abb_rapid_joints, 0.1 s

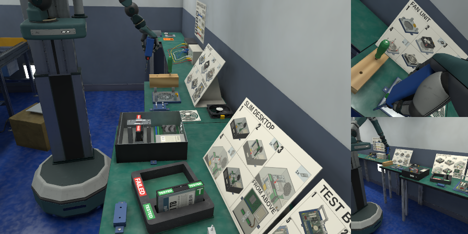R joints -84 39 111 0 4, 101 540 269, -5 -11 -99, 16 98 -12, 36, tips 17 21 124, 20 71 124, 4 72 125. Torso joints 857. Base. Camera 1652 250 661, -85 25 -47, 27 96 2
MoveAbsJ [-83.9,38.9,111.2,-0.4,3.8], vmax, fine, tool0;
g_MoveTo 35.9;
Set_thumb [17.4,20.6,123.9];
Set_index [20.1,70.8,124.4];
Set_middle [4.4,72.2,125.1];
Set_torso [856.8];
Set_base [0.0,0.0,0.0];

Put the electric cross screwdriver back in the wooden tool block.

MoveAbsJ [-89.6,42.4,108.2,-5.4,0.6], vmax, fine, tool0;
g_MoveTo 20.9;
Set_thumb [19.8,60.6,108.1];
Set_index [19.9,48.7,116.9];
Set_middle [5.0,55.6,119.3];
